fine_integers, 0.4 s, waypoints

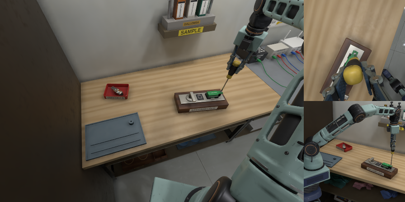R 653 -123 273, 5 -1 -100, -49 -87 -1, 31. Base. Head 12 51. Camera -5 151 736, 61 13 -78, 21 -98 0
65322,-12258,27286,30350,-8002,803,3114,0,0,0,2104,8910

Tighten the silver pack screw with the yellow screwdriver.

65252,-12664,27292,30991,6231,787,41,-14,-7,0,2081,8899
